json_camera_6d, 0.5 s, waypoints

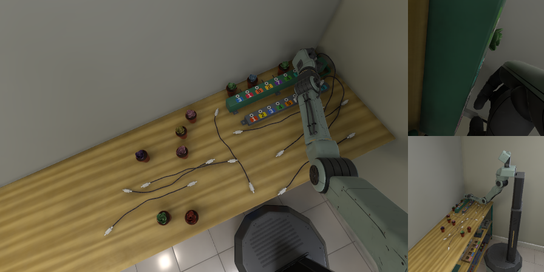R 503 -348 903, 82 -38 42, -54 -75 39, 5, tips 19 38 129, 24 72 133, 8 54 76, -13 52 67. Base. Camera 840, -11 -37 -92
{"arm": {"position": [0.503, -0.348, 0.903], "rotation": [-0.168, 0.547, 0.820, -0.544, -0.746, 0.385], "gripper": 0.005, "thumb": [0.019, 0.038, 0.129], "index": [0.024, 0.072, 0.133], "middle": [0.008, 0.054, 0.076], "ring": [-0.013, 0.052, 0.067]}, "base": [0.000, 0.000, 0.000]}

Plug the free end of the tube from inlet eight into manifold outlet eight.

{"arm": {"position": [0.475, -0.300, 0.834], "rotation": [-0.449, 0.665, 0.596, -0.564, -0.729, 0.388], "gripper": 0.014, "thumb": [0.022, 0.033, 0.128], "index": [0.023, 0.079, 0.131], "middle": [0.008, 0.052, 0.089], "ring": [-0.013, 0.049, 0.079]}, "base": [0.000, 0.000, 0.000]}
